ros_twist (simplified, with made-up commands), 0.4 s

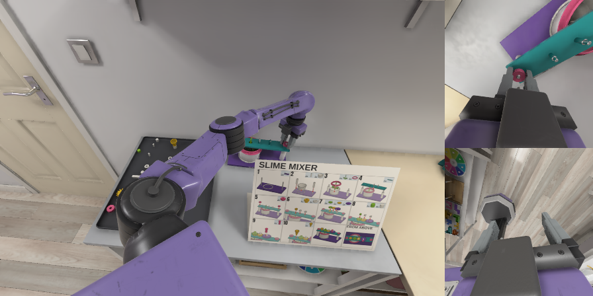R 347 -377 304, 0 0 -100, 0 -100 0, 94. L 647 427 117, 0 0 -100, -8 100 0, 26. Base. Head 58 46. Camera 93 68 713, 37 59 -72, 85 -53 0

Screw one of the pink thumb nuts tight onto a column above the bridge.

right_twist: {linear: {x: 0.000, y: 0.000, z: 0.000}, angular: {x: 0.00, y: 0.00, z: 0.00}}
right_gripper: {position: 0.094}
left_twist: {linear: {x: 0.000, y: 0.001, z: -0.001}, angular: {x: 0.00, y: 0.00, z: 0.98}}
left_gripper: {position: 0.041}
cmd_vel: {linear: {x: 0.000, y: 0.000}, angular: {z: 0.000}}
head: {pan: 0.00, tilt: 0.00}
